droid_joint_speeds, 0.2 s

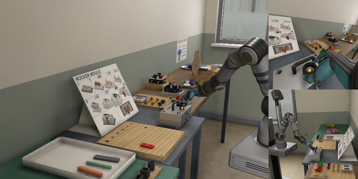R joints -60 28 -78 131 122 31 -55, 522 -37 85, 46 47 -75, 72 -69 1, 25, tips 14 14 105, 12 65 105, 5 38 52. Torso joints 493. Base. Camera -260 1368 557, 60 -76 -25, -78 -62 2

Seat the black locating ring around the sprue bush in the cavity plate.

[0.06, 0.09, 0.06, 0.02, 0.12, 0.07, -0.06, 0.87, 0.000, 0.000, 0.000, 0.000, -0.002, -0.005, 0.000, 0.000, 0.000, 0.000, 0.000, 0.000, 0.00]
